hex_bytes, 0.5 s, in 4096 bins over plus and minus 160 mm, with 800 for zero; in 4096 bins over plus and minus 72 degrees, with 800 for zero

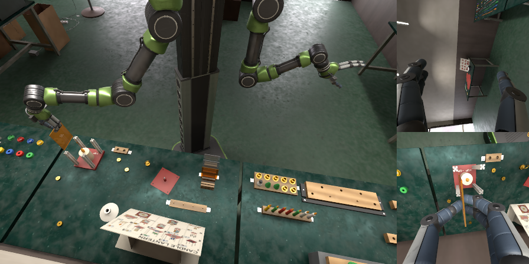R -702 843 612, 10 100 -2, 98 -10 -14, 0, tips 0 -7 145, 12 8 146, -12 8 146. L 800 663 848, 98 14 -13, -14 99 2, 126, tips 0 75 145, 12 -74 147, -12 -74 147. Base. Camera 1176, 2 81 58, 100 -3 0

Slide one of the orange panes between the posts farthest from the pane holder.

80C7D9843800800800FEF800800800800800800800800800803801804800800800000800800800800800800800800800800800800
